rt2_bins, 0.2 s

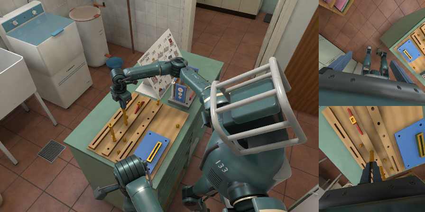R 486 -430 196, 0 0 -100, -70 71 0, 7. L 391 145 400, 0 0 -100, 0 -100 0, 110. Base. Camera 331 391 1108, -3 -66 -75, -100 5 -1

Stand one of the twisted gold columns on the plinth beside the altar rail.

0 116 124 139 128 128 128 255 128 128 128 128 128 128 0 128 128 128
